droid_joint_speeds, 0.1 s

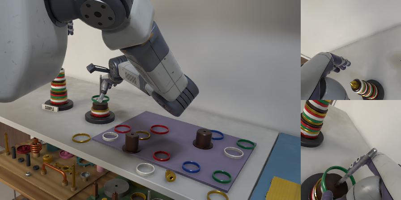R joints 41 25 -53 83 33 -45 22, 647 -60 89, 15 16 -98, 88 43 21, 84, tips 52 8 105, 22 82 126, 5 132 118, -15 127 113, -33 116 94. L joints 83 31 -72 94 53 -86 58, 641 110 338, 0 0 -100, -100 0 0, 96, tips 15 12 123, 21 -106 124, 4 -106 125, -13 -107 122, -28 -104 102. Torso joints 802. Base. Camera -427 -375 468, 94 11 -32, 14 -99 7

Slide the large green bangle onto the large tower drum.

[-0.08, -0.06, -0.02, -0.19, -0.05, 0.19, -0.05, 0.28, 0.000, 0.000, 0.000, 0.000, 0.000, 0.000, 0.000, 0.000, 0.000, 0.000, 0.000, 0.000, 0.000, 0.000, 0.000, 0.00, 0.00, 0.00, 0.00, 0.00, 0.00, 0.00, 0.00, 0.000, 0.000, 0.000, 0.000, 0.000, 0.000, 0.000, 0.000, 0.000, 0.000, 0.000, 0.000, 0.000, 0.000, 0.000, 0.000, 0.000, 0.000, 0.00]
